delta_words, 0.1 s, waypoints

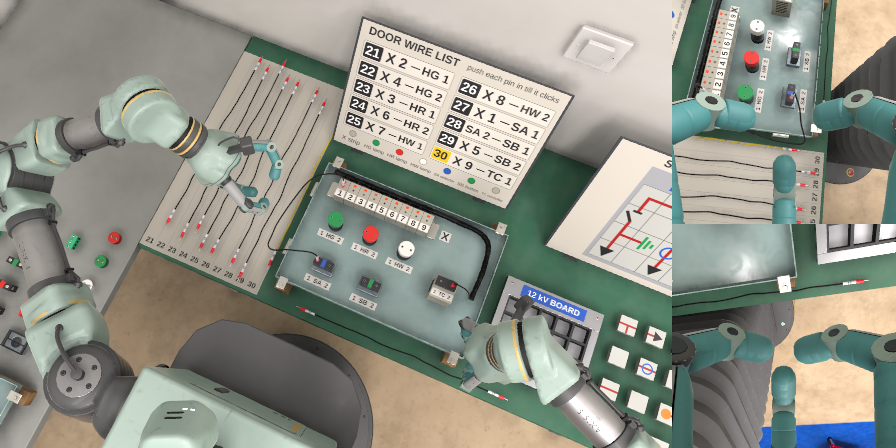R 236 976 39, -4 100 0, 46 2 -89, 17, tips 0 -17 133, 14 8 132, -14 8 132. L -121 885 304, 65 71 -28, 11 -45 -88, 44, tips 0 30 133, 26 -15 133, -26 -15 133. Base. Camera 1196, 0 96 27, 100 0 0

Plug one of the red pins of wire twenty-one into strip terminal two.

R right 61 down 54 near 37 ccw 3 tipright 1 open 1t500500500i500500500m500500500 L right 0 tipnear 1 close 1t500499500i500500500m500500500 B500501500
